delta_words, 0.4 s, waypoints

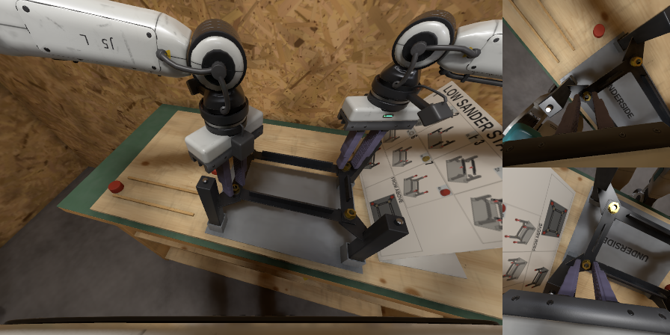R 243 342 303, 1 100 0, -100 1 -2, 27. L -38 339 233, 0 100 0, 67 0 74, 27. Base. Head 0 50. Camera 504, 0 77 64, 100 0 0

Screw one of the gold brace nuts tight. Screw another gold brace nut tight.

R down 3 tipaway 0 close 15 L down 7 ccw 28 close 15 B500500500
